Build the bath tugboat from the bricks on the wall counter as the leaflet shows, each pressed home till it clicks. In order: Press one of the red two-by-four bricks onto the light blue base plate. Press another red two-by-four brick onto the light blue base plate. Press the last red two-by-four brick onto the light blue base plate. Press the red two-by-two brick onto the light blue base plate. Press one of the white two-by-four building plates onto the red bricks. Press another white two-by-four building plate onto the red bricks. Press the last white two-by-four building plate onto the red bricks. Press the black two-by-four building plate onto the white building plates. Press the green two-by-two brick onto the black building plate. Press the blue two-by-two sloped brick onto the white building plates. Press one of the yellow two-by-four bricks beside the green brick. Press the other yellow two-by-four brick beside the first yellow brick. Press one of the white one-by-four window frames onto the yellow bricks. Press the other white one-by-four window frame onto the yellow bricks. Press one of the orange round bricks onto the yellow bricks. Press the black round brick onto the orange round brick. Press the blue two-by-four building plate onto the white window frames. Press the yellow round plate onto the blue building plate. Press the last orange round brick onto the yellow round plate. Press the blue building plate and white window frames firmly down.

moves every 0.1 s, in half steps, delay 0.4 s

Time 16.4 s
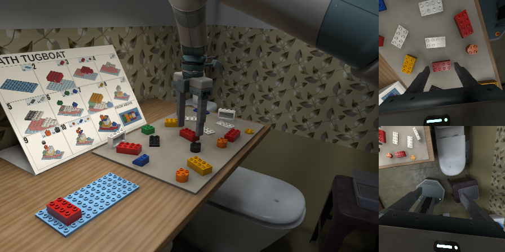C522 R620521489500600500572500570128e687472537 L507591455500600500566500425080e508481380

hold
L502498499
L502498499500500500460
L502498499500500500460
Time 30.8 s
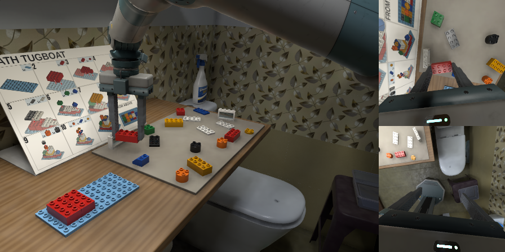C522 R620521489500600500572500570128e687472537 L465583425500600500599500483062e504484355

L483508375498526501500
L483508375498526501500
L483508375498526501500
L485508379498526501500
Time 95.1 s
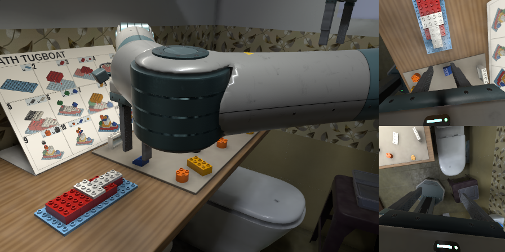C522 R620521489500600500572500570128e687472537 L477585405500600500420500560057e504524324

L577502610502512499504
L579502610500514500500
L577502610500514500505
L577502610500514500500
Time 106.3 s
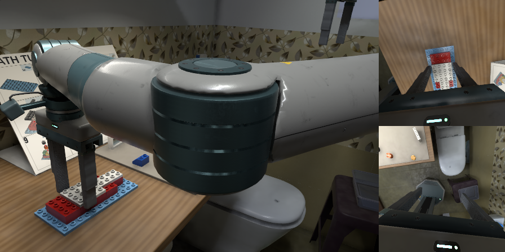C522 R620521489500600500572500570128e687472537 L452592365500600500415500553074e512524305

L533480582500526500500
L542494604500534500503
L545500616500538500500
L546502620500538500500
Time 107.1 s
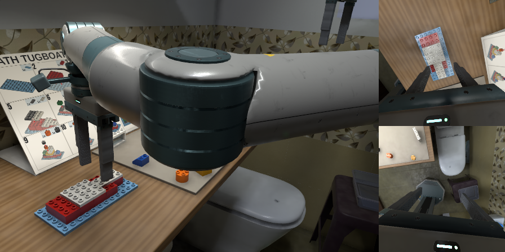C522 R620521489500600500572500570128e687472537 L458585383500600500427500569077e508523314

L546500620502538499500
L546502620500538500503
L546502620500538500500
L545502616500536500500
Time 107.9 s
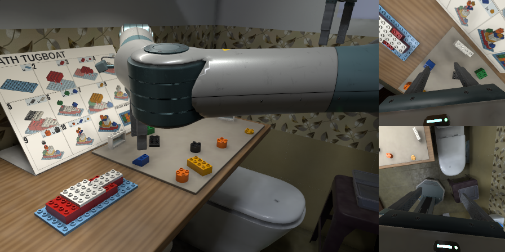C522 R620521489500600500572500570128e687471537 L474587425500600499466501594080e499525344

hold
L503500503500502500500
hold
L502498499
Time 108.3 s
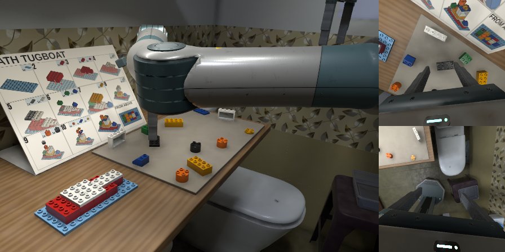C522 R620521489500600500572500570128e687471537 L480588442500600500484500599080e498526358

hold
hold
hold
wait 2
L501498498
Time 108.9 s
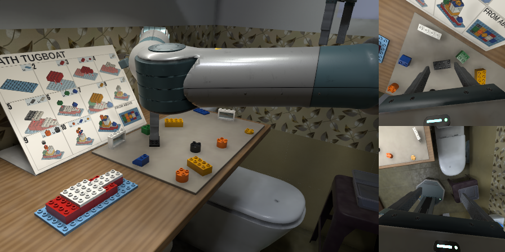C522 R620521489500600500572500570128e687471537 L481589443500600500486500599080e498527360

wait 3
L502516499
L504532501500502500500
L504540501
L502532501
L502520499
hold
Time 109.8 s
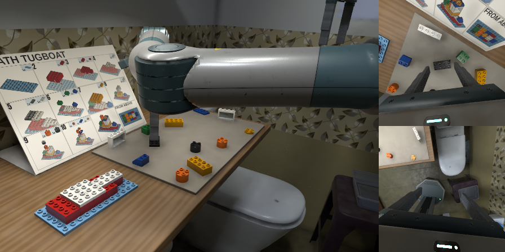C522 R620521489500600500572500570128e687471537 L481589443500600500486500599080e498527360

hold
hold
L502496499500500500460
L502498499500500500460
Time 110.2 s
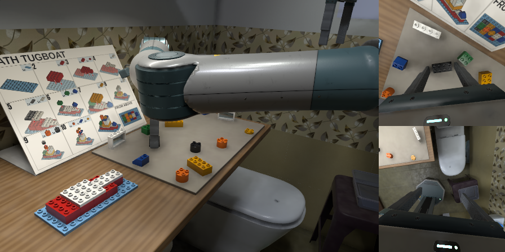C522 R620521489500600500572500570128e687471537 L481596443500600500487500599080e499530360

L502498499500500500460
L502498499500500500490
L502482499500500500490
L502456499500500500490e498478507
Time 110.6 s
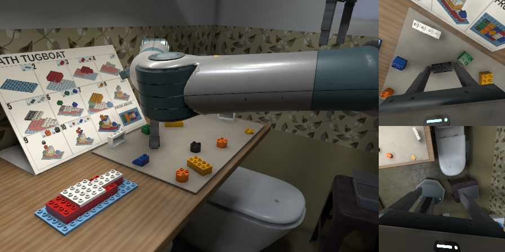C522 R620521489500600500572500570128e687471537 L481596444500600500487500599063e499530360

L499440490501498502500e497470497
L491442471500492500500e497468478
L481458443500484500500e499482456
L468474414500474500500e502490430
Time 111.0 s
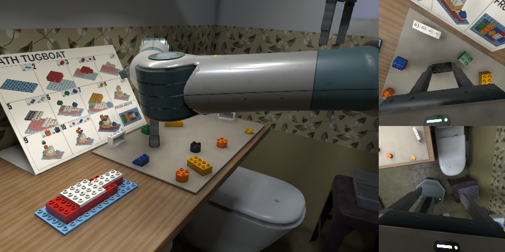C522 R620521489500600500572500570128e687471537 L481595444500600500487500599063e499530360

L461488391500468500500e506496410
L457494379500464500500e509494405
L455494378499464498500
L455494380500464500500
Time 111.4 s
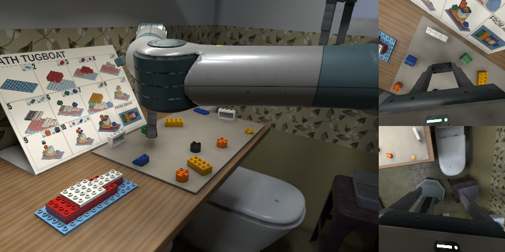C522 R620521489500600500572500570128e687471537 L478586438500600500481500598063e498525356

L455496380500464500500
L457496379498464501500
L455496378498464501500
L455494378498464501500
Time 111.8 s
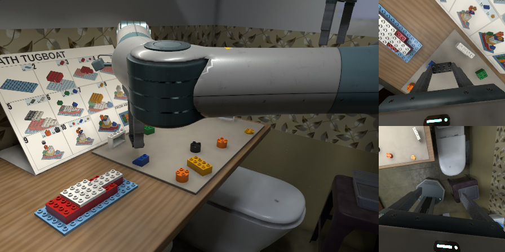C522 R620521489500600500572500570128e687472537 L470585417500600500461500592063e500524339

L455496378500464500500
L457494379500464500500
L457494379500464500500
L456494382498464501500
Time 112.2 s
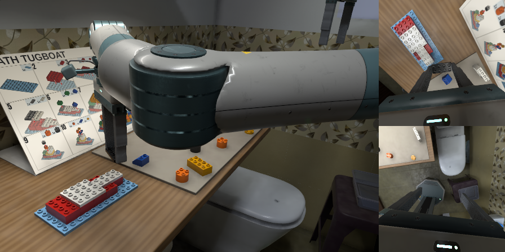C522 R620521489500600500572500570128e687472537 L462585396500600500442500581063e504523324

L461496391498468501500
L466500408499472502500
L478506434499480502500
L489516464
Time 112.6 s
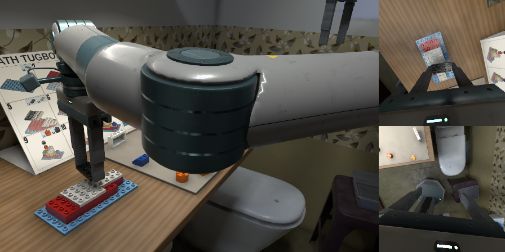C522 R620521489500600500572500570128e687472537 L454584375501600501425500567063e509523311

L498518486
L501512496
hold
hold
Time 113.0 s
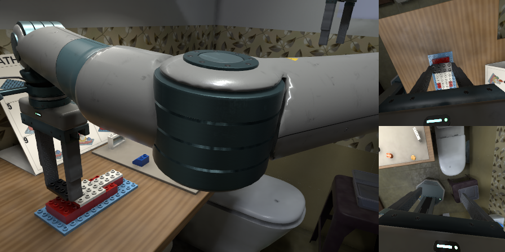C522 R620521489500600500572500570128e687472537 L448585360500600500416500554063e513522304

hold
hold
hold
hold
hold
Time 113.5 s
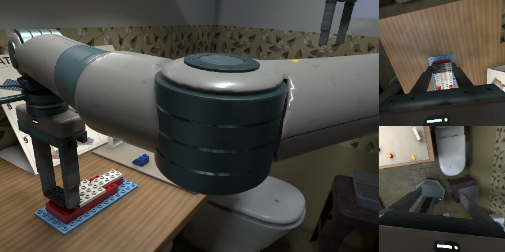C522 R620521489500600500572500570128e687472537 L448587359500600500415500553063e513523304

hold
L503496503
hold
hold
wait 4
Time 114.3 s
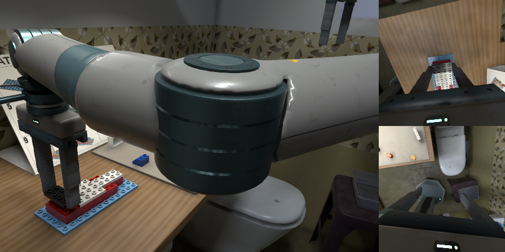C522 R620521489500600500572500570128e687472537 L448587359500600500415500553063e513523304

hold
L503498497501500498500
L501500498
L501510498
L502518499
L504518501
L504512501
L504508501
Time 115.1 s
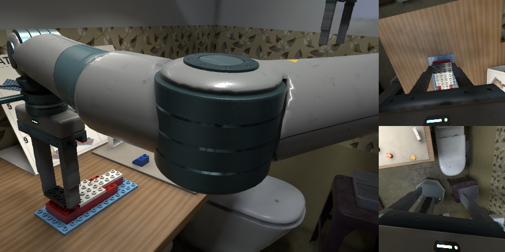C522 R620521489500600500572500570128e687472537 L448587359501600500415501553063e513523304

L502506499
L502512499
L502520499e499498502
L502526499
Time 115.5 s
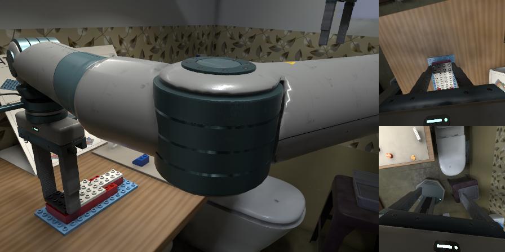C522 R620521489500600500572500570128e687472537 L448591359501600500415501553063e513523304

L502532499
L502534499499500498500
hold
hold
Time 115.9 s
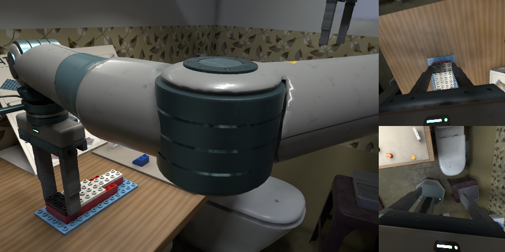C522 R620521489500600500572500570128e687472537 L448591359501600500415500553063e513523304

L504526499
L504514499
L504502499
L504498499
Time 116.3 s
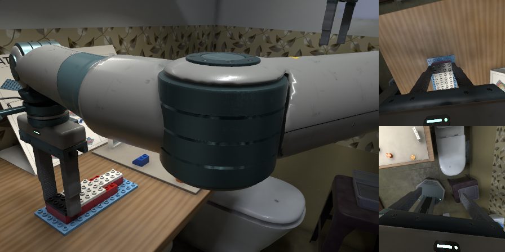C522 R621521489500600500572500570128e687472537 L448592359500600500415500553063e512523304

hold
hold
hold
L504498499499500498511
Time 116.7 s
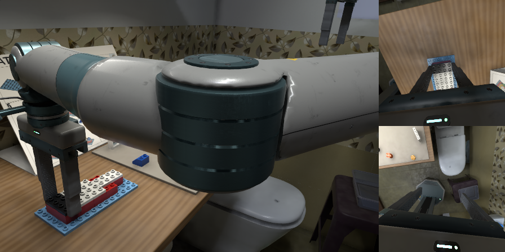C522 R620521489500600500572500570128e687472537 L448592359500600500415500553063e513523304

hold
hold
L502498501
L502494501
L502482501501500502500
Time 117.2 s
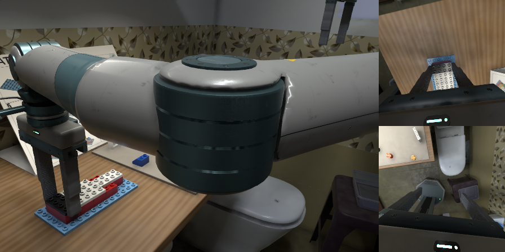C522 R620521489500600500572500570128e687471537 L448592359501600500415501553068e513523304

L503466503
L508452519
L513448544499502502496
L522460581499504502500
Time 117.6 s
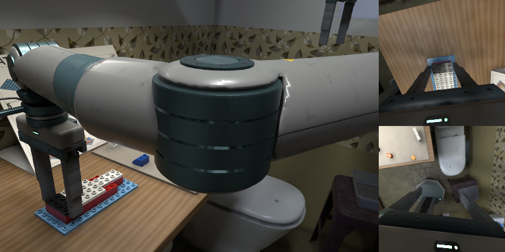C522 R620521489500600500572500570128e687471537 L448592359502600500415501553074e513523304

L529478610501506502497
L532490628500508500500
L535496631500508500497
L535496631500506500500
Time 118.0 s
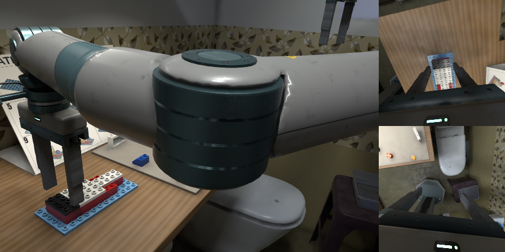C522 R620521489500600500572500570128e687471537 L448586361501600500415500553070e512522305

L535496631500506500497e467502591
L536494633500506500500e469498597
L536494633500508500497
L536496633500508500500
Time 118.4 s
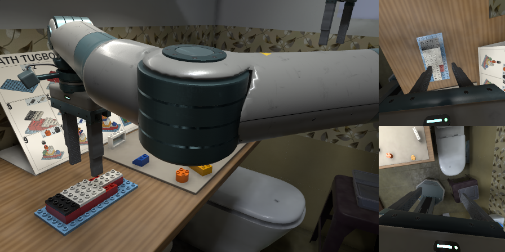C522 R620521489500600500572500570128e687471537 L453583382500600500418500557064e507523316

L536496633502508499497
L536496633502506499500
L536494633502506501497
L536494633501506502500
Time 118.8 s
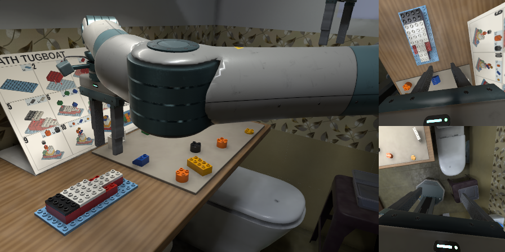C522 R620521489500600500572500570128e687472537 L459583405500600499420500560058e501523332

L535496631501508502497
L535496629
L533498624500506500500
L528506600
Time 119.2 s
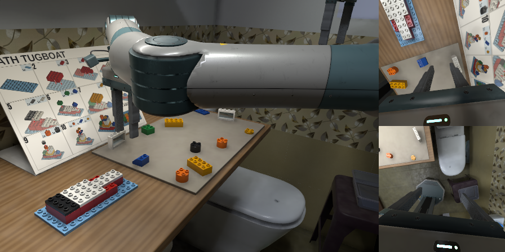C522 R620521489500600500572500570128e687471537 L465582429501600500422501563052e498523351

L521516571501504502500
L513526538
L507526515502502501500
L503518503
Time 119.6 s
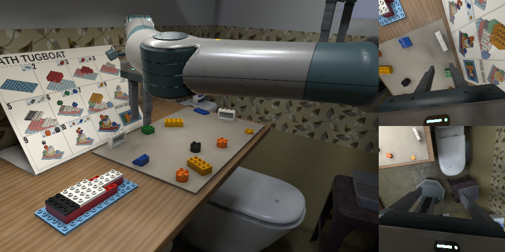C522 R620521489500600500572500570128e687471537 L470582452500600499425501566049e499523372

L502508499
hold
hold
hold
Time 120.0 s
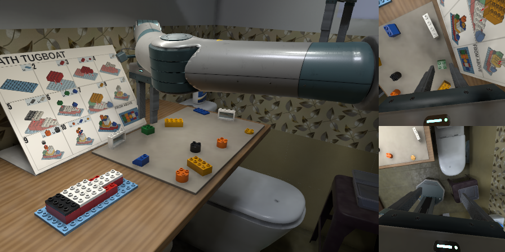C522 R620521489500600500572500570128e687471537 L473586461500600499426500567049e501525381

hold
hold
hold
L501498498
hold
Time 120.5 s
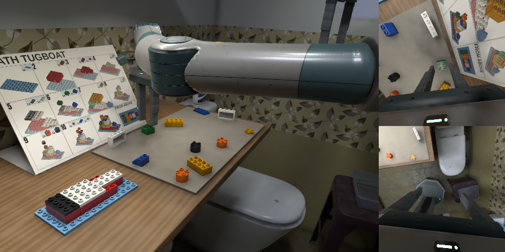C522 R620521489500600500572500570128e687471537 L473587461500600500426500568049e501526380

hold
L501498498
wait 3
L504516499
L504532499
L504540499
L502532499
L502518499
hold
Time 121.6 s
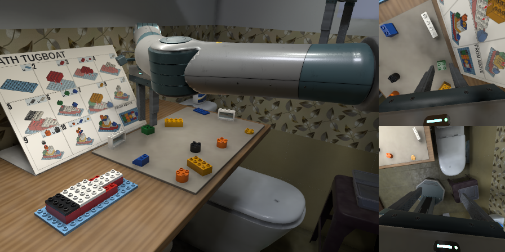C522 R620521489500600500572500570128e687471537 L473588461500600500426500568049e501526380

hold
hold
L501498498500500500460
L501498498500500500460
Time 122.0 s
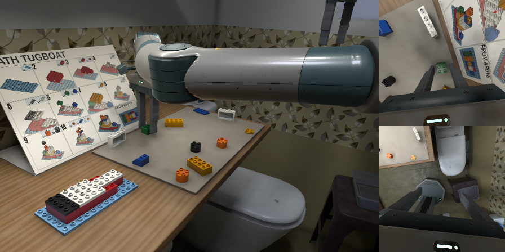C522 R620521489500600500572500570128e687471537 L473594461500600500426500568049e501529380

L501498498500500500469
hold
L502484499
L502460499
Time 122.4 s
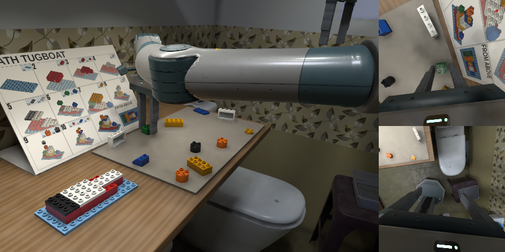C522 R620521489500600500572500570128e687471537 L473594461500600500426500568031e501529380

L501436489
L497422468500498500500
L487430437
L477456403500496500500
L472480379499494498500
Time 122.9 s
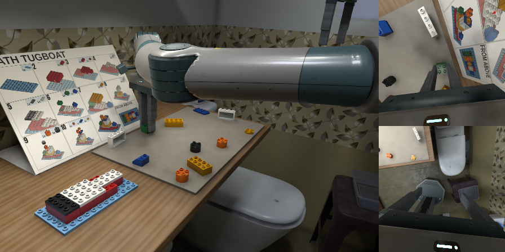C522 R620521489500600500572500570128e687471537 L473592461500600500426500568030e501528380

L470494367499492498500
L470498367499492498500
L470498367500494500500
L470498367498494501500e509494393
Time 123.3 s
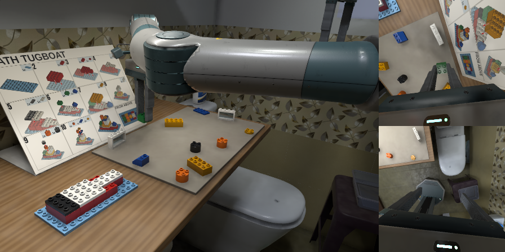C522 R620521489500600500572500570128e687471537 L471581452499600500426499567030e499523371

L470496367498494501500
L470496367498492499500
L471496369499492498500
L471498369500492500500
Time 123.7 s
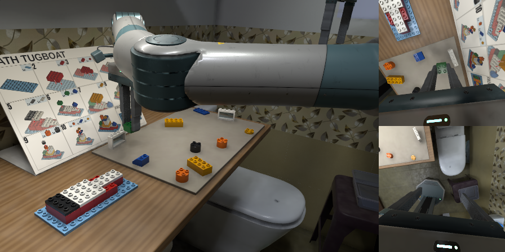C522 R620521489500600500572500570128e687472537 L465581429500600501423500563030e498523351

L468496367500494500500
L468496367498494501500
L470496367498494501500
L471498369498492501500
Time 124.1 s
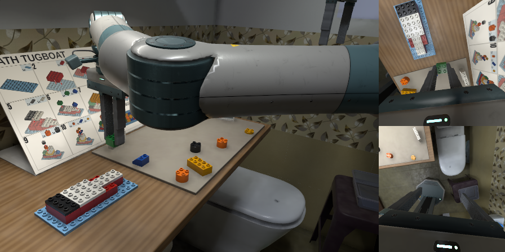C522 R620521489500600500572500570128e687471537 L459580406500600500420500560030e501522332

L472496371
L474502387500494500500
L482510412
L489520443498496501500
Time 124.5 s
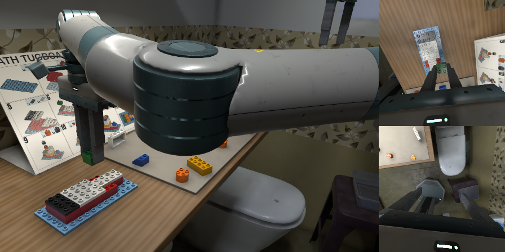C522 R620521489500600500572500570128e687471537 L453580383500600500418500557030e506522316

L496526472
L499522490
hold
hold
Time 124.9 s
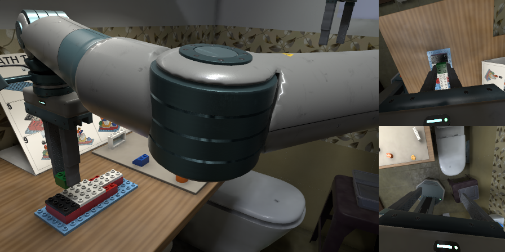C522 R620521489500600500572500570128e687472537 L448581362500600500416500554030e512521306

L504498499
hold
hold
hold
